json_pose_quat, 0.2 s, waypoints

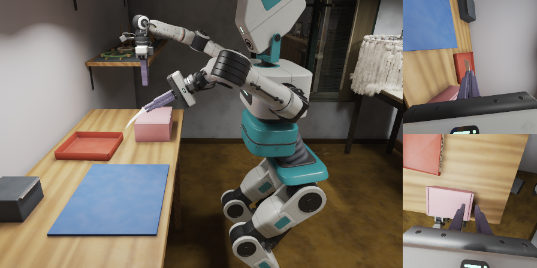R 562 -235 1012, 0 0 -100, -5 -100 0, 29. L 526 81 992, 88 -5 -48, 48 -3 88, 0. Base. Camera 419 1142 1351, -8 -91 -40, -100 8 0
{"right": {"position": [0.562, -0.235, 1.012], "rotation": [0.002, -1.000, 0.027, 0.001], "gripper": 0.029}, "left": {"position": [0.526, 0.081, 0.992], "rotation": [0.370, 0.624, 0.591, 0.352], "gripper": 0.000}, "base": [0.000, 0.000, 0.000]}

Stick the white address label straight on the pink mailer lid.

{"left": {"position": [0.516, 0.028, 0.988], "rotation": [0.379, 0.620, 0.586, 0.359]}}
